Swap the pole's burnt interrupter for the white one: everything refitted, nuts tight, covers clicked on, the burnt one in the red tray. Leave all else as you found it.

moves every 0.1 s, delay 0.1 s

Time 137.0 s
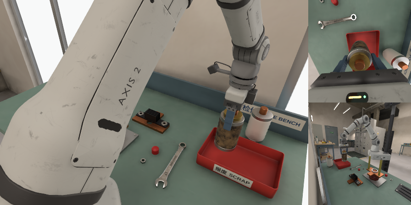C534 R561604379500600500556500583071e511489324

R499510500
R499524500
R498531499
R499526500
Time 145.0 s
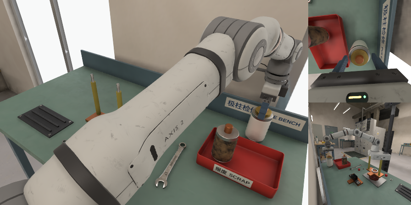C534 R600614404500600500556500583078e535533342

hold
hold
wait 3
R500508500
R500516500
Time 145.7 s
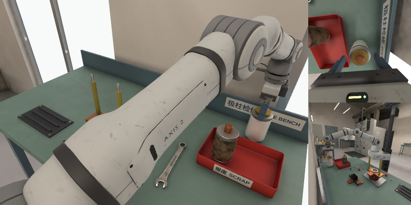C534 R600614404500600500556500583088e535532341

R500518500
R500512501
R499506500
hold
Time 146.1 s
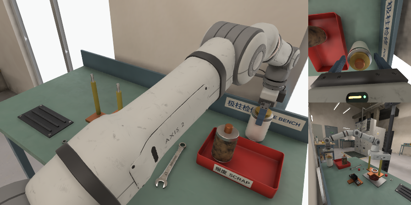C534 R600620404500600500556500583088e536535342

hold
R500500500500500500460
R500500500500500500460
R500500500500500500460
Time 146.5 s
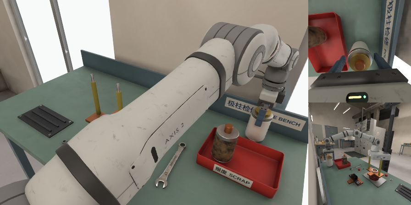C534 R600620404500600500556500583087e536536342

R500499500500500500460
R500499500500500500460
R500499500500500500490
R500499500500500500490
R500499500500500500490
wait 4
R496489501
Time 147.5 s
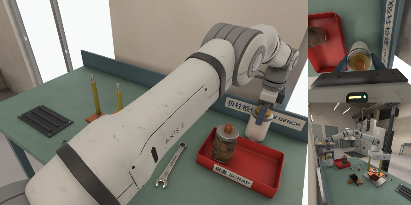C534 R600620404500600500556500583070e536536342

R490479502
R476467507
R462459511
R451462516
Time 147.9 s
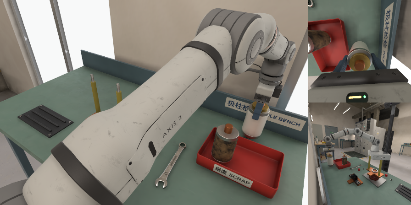C534 R594614406500600500556500583070e533530342

R448468517
R447475518
R447477519
R445479519
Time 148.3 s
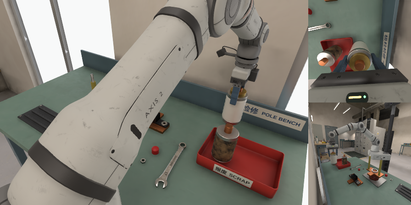C534 R573603413500600500556500583070e521514343

R444481519
R444484519
R444486518
R444487517
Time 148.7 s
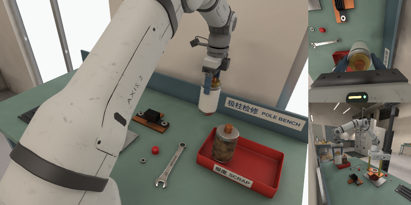C534 R550597420500600500556500583070e508505345

R443488516
R442488515
R441490514
R441491511
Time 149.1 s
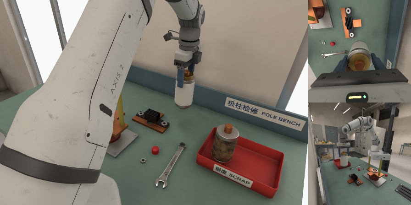C534 R527594426500600500556500583070e496500346

R441492509
R441492506
R441493503
R441493499
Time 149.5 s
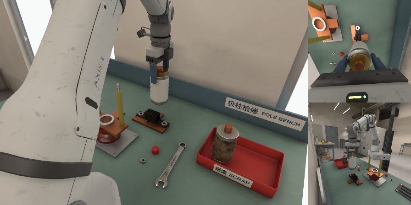C534 R503593429500600500556500583070e485496347

R441493494
R441493489
R442494483
R445494476
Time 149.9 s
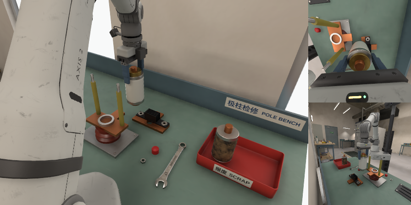C534 R479592426500600500556500583070e474492344

R449494471
R456495466
R464498465
R477503473
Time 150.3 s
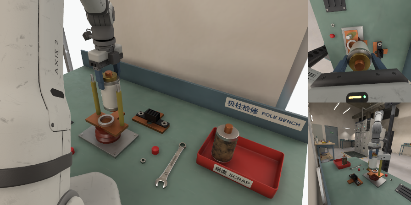C534 R460591414500600500556500583070e464485336

R488507484
R497505494
hold
R500496499
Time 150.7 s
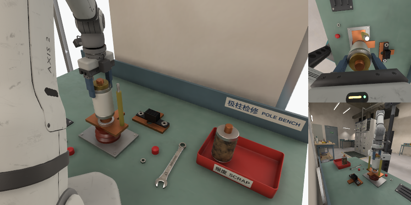C534 R455595408500600500556500583070e462482332

hold
hold
hold
R501502499
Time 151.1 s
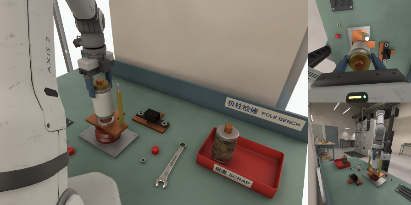C534 R455595408500600500556500583070e462482332

R501507499
R500510499
R500508499
R500506499
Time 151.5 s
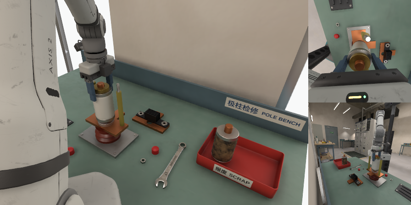C534 R455599408500600500556500583070e462483334

R500503499
R500500499
hold
hold
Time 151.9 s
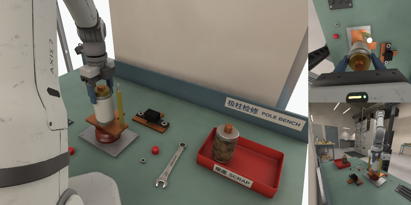C534 R455601408500600500556500583070e462484335

R500501500500500500516
hold
hold
hold
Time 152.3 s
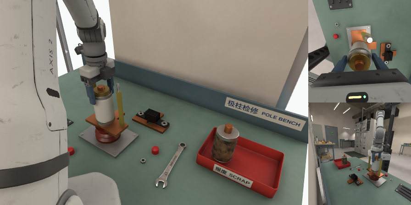C534 R455601408500600500556500583081e462484335

R500500499
hold
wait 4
R500490500
R500480500
